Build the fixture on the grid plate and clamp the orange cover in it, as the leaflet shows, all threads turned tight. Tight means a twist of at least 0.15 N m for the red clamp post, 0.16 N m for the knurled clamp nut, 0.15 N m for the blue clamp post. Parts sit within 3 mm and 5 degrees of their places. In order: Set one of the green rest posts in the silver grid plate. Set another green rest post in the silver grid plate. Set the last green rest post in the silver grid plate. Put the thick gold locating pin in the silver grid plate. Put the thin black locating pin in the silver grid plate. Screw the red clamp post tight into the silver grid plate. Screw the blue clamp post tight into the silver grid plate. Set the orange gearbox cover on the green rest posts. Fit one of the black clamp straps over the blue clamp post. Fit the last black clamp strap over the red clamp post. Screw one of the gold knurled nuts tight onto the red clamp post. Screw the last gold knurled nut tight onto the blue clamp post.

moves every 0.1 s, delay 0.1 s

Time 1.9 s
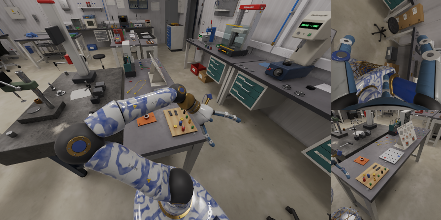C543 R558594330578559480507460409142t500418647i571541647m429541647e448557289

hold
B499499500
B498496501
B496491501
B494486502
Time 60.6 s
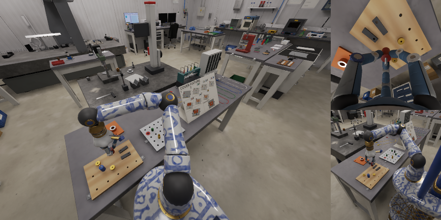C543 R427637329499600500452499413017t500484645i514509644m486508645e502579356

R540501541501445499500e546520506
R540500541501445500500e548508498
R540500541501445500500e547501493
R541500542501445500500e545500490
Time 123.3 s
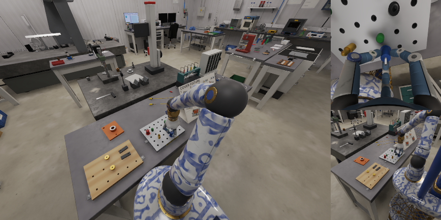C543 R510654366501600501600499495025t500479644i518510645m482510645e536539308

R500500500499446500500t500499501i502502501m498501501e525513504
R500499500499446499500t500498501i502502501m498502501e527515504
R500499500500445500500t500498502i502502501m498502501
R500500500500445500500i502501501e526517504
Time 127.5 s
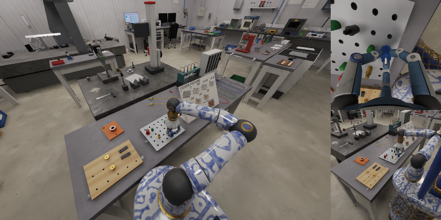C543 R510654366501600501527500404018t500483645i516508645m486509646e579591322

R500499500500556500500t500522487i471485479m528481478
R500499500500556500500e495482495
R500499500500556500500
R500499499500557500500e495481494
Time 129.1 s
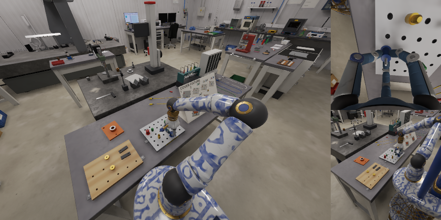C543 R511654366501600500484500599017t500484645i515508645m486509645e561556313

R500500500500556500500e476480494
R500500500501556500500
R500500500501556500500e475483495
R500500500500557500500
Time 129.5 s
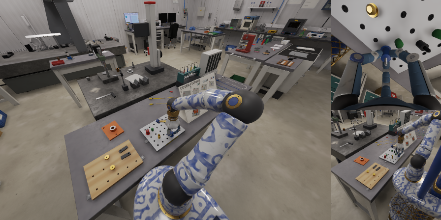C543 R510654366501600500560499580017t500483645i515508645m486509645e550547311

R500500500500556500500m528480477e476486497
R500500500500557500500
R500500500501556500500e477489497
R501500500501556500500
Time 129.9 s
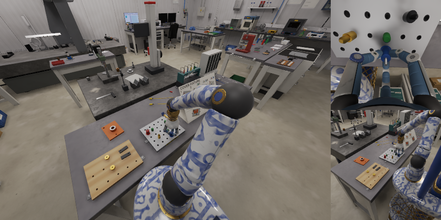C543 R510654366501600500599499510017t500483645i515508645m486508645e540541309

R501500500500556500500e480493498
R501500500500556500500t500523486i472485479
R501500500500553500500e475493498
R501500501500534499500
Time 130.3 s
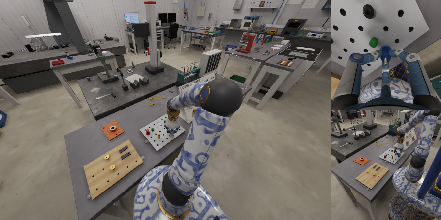C543 R510654366501600500576500435017t500483645i514508645m486508645e531538308

Rt500524486i472485479m529480476
Ri471484479m530480475
Rt500524485i471484478
Rt500519490i478487485m524484483
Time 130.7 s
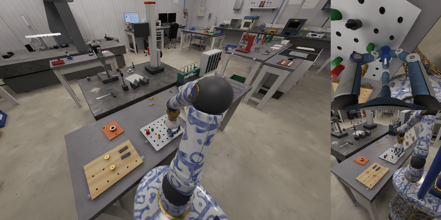C543 R510654366501600500553500415017t500483645i514508645m486508645e527537308

R501500500500498500500t500507497i492495496m509494495
R501500500500496500500t500499500i501500500m500500501e495499499
R501500500500487500500t500499500i501501500m499500500e494499499
R500500501500476500500t500499500i502501500m499501500
R500500500500462500500t500498499m499501499
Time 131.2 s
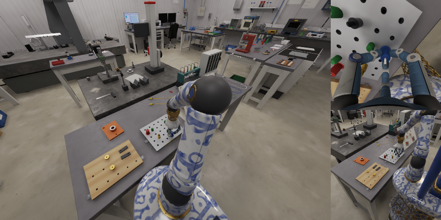C543 R511654366501600500559500419021t500481646i515509646m483508647e525536308

R500500500500451500500t500497500i503501500m499502499e512502501
R500500500500445500500m499502499
R500500500500444500500t500499500e517505502
R500500500500444500500t500499501i502501501m497502501
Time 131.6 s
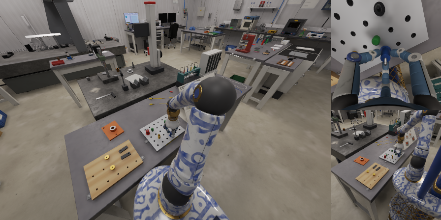C543 R510654366501600501596499471026t500478645i518510645m482510646e529537308

R500500499500444500500t500498501i503502501e520507502
R500500500500444500500
R500500500500444500500e522510503
R499500500499444500500t500499500m499501500
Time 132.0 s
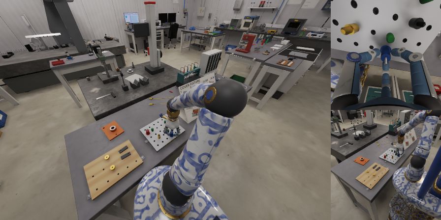C543 R511654366501600501587499549031t500477646i520512646m479512646e537540308

R500500500499444499500e525514504
R500500500500445500500t500499500
R500500500500445500500e527516504
R500500499500444500500
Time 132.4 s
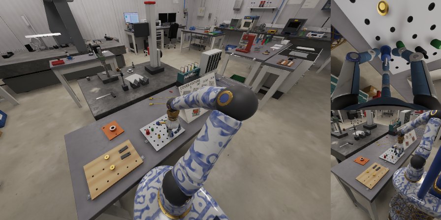C543 R511654366501600501525499597033t500476646i521512646m479512646e547545310

R499500500500444500500e526519506
R499500500499445500500
R500500500499445500500e524522507
R500500500500445500500
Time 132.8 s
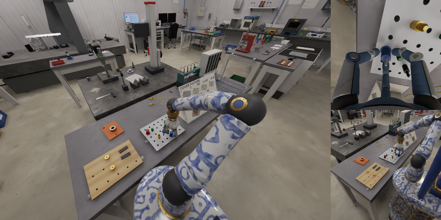C543 R510654366501600501448500585033t500475646i521512646m479512646e557553312

R500500500500444500500e521523506
R499500500500444499500
R500500500500444499500e517524507
R500500500500445500500
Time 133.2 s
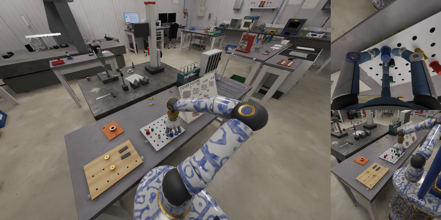C543 R510654366501600501402501522033t500475646i521512646m478512646e566562314

R500500500500445500500
R500500500500444500500e512522506
R499500500500444500500
R500500500500444500500e510523507
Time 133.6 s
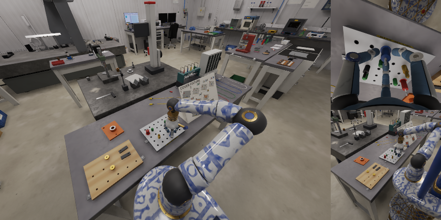C543 R511654366501600501416501445033t500475646i521512646m478512646e572571317

R500500500500444499500
R500500500500445499500e508521506
R500500500500445500500
R500500500500445500500
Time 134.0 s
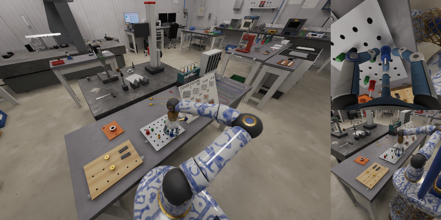C543 R511654366501600501482501402033t500475646i521512646m478512646e576580319

R500500500500448500500e504517505
R499500500500466500500
R500500500
R500499500500498499500
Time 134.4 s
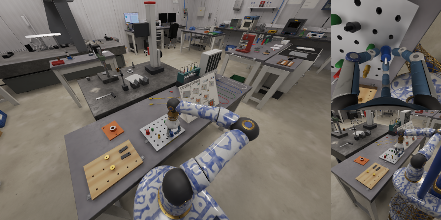C543 R510654366501600500547500412033t500475646i521512646m479512646e578587321

hold
R500500500500500500500
hold
Rt500502500i498499500m502499500
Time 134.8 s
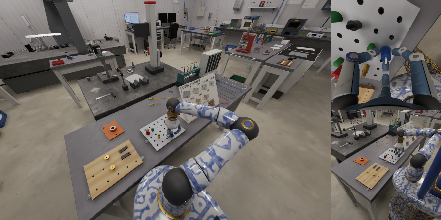C543 R511654366501600500549500413033t500475646i521512646m478512646e578587321

Rt500508500i493496500m507496500
R500500500500501500500t500505500i497498500m503498500
Rt500509497i488493495m512493495
R500500500500503500500t500501500i498499500m502499500
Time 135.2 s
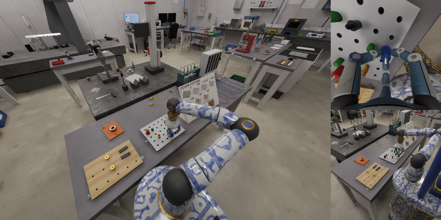C543 R511654366501600500549500413026t500480646i518510647m482511647e578587321

R500500500500511500500i499500500
R500500500500521500500t500513494i484491491m516491491
R500500500500536500500t500525485i469482477m530482477e498490497
R500500500500550500500t500532478i463479466m536478466
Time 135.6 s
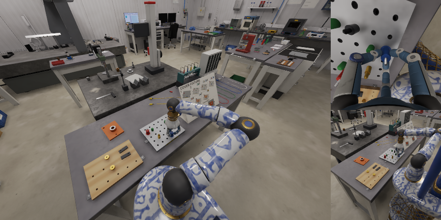C543 R511654366501600500535500406020t500482646i515509646m485509646e577585320

R500499500500556500500t500530480i464480468m535478468e494482495
R500499500500557500500
R500499499501557500500e492480494
R500499499501557500500
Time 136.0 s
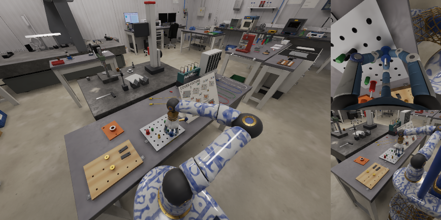C543 R511654366501600500461501408017t500484645i514507645m486509645e575578319

R500499500500557501500
R500499500500558501500e488478495
R500499500500558500500
R500499500500557500500e485478495
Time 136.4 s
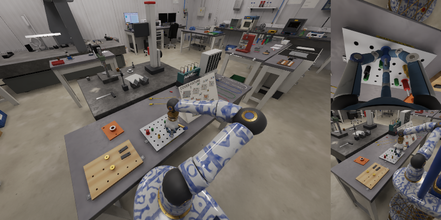C543 R511655366501600501406501467017t500484645i514507645m486509645e571569316

R500499500500558500500
R500499500500558500500e483478493
R500500500500557500500
R500500500500558500500i463482469m534477469e480478494
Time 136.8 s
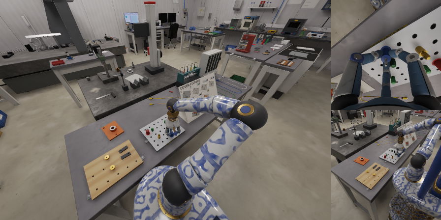C543 R511655366501600500412501547017t500484645i514507645m486509645e564559314

R500500500501557500500
R500500500501557500500e477479494
R500500500500557500500
R501500500500557500500
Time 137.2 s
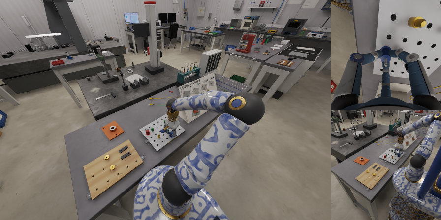C543 R511655366501600501476499597017t500484645i514508645m486509645e554550312

R501500500500557500500e474483495
R501500500501557500500
R501500500501557500500e477488496
R501500500500558500500
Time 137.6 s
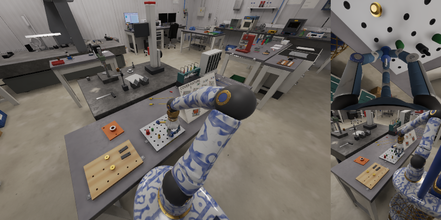C543 R510655366501600500554499584017t500484645i514508645m486509645e543543310

R501500500500558500500
R501500500500557500500e479492498
R501500500500553500500
R501500500500547500500
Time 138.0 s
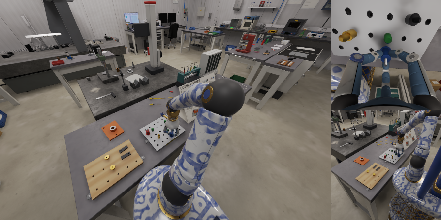C543 R510655366501600501596499527017t500484645i514508645m486509645e534539309

R501500500500536499500e489497499
R501500500500525500500
R501500500500517500500
R501500500500512500500
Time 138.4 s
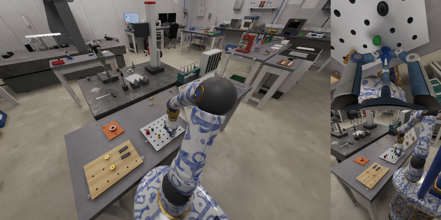C543 R510655366501600500593499463017t500484645i514508645m485508645e529537308

R501500500500509499500
R501500500500508499500
hold
R501500500500501500500
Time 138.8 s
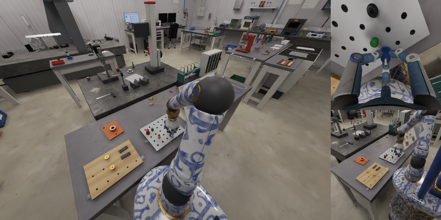C543 R510655366501600500586499449016t500484645i514508645m485508645e527537308

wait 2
Rt500516492i479490487m520487487
R501500500500498500500t500499500i499500500m501500500
Ri501500500m499500500
R501500500500494500500t500499500i501501500m499501500
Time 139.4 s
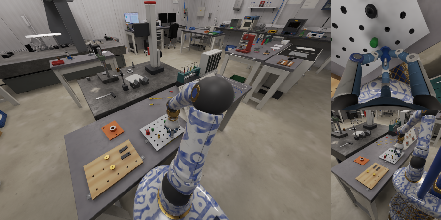C543 R510655366501600501585499448018t500483645i514508645m485509645e527537308

R500501500500480500500t500499500i501501500m499501500
R500501499500466500500t500498500i502501500e512503501
R500500499500458500500t500498499i503501499m499502499
R500499500500459500500t500498499m499501499
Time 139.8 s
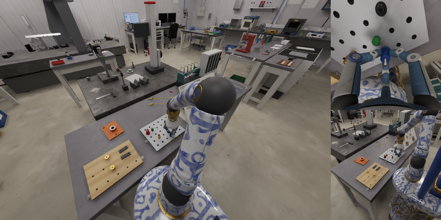C543 R510655366501600501596499471023t500480646i516509646m482510646e529537308

R500500500500474500500i501501500m499501500
R500500500500490500500t500499501i502502501m498501501
R500500500t500498501i503502501m498501501
Rt500498501i503502501m498501501
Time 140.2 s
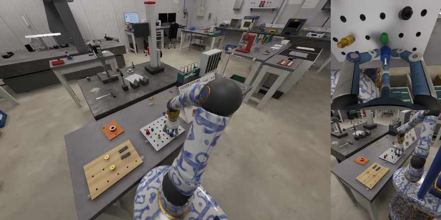C543 R511655366501600501599499510027t500478645i518510645m481511645e532538308

Rt500500501i500500501m501499501
Rt500507501i494496501m506496501
R499499500t500504500i498498500m502499500
R499498500t500509496i488493494m512493494
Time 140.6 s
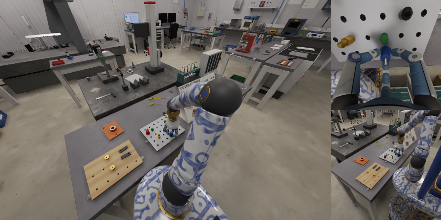C543 R510655366501600501599499510025t500480647i518510647m483510647e532538308

R499498500t500520489i475486484m525485483
R499499500500504500500t500523487i472484480m529483479
R499499500500507500500
R500499500500509500500i473485481e500500500
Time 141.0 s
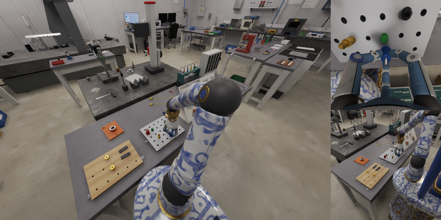C543 R510655366501600501600499507017t500483645i515508645m486509645e532538308

R500498500500510500500t500521488i472485480m528483479
R500498500500510500500t500522487i471484479m529482478
R500499500500509500500i471484478m530482477
R500499500500508500500t500523486i470484477m530482476
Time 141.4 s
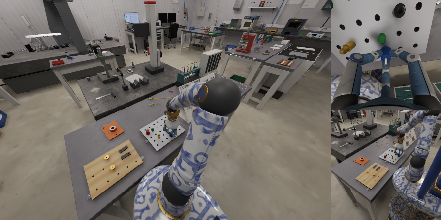C543 R510655366501600501600499493017t500484645i515508645m486509645e531538308

R500498500500508500500t500524486i469484477m531481476
R500498500500508500500t500524485i469484476m531481475
R500499500500509500500t500525485i468483475m531480474
R500499500500509500500t500527483i466483472m533479471
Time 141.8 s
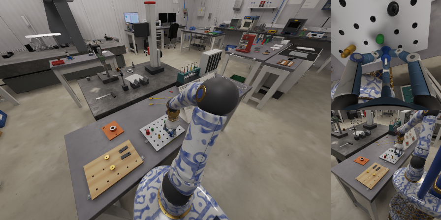C543 R510655366501600500598499482017t500484645i515507645m486509645e530538308

R500498500500508500500t500528481i464482469m535478468
R500498500500507500500
R500498500500507500500
R500498501500508500500m534477469
